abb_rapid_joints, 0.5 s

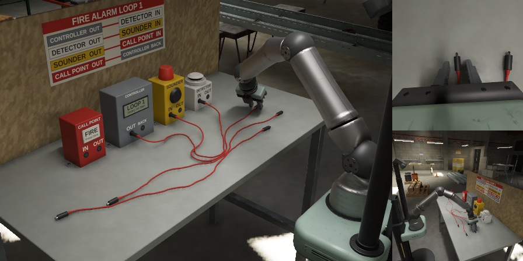R joints 10 42 -12 86 -36 41 89, 616 -311 17, 8 -57 -82, -99 -15 0, 32. Torso joints 461. Camera -378 1215 857, 58 -67 -47, -76 -66 0
MoveAbsJ [10.4,42.0,-11.8,86.3,-36.1,41.4,88.8], vmax, fine, tool0;
g_MoveTo 32.5;
Set_torso [461.4];

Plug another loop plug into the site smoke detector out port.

g_MoveTo 0.4;
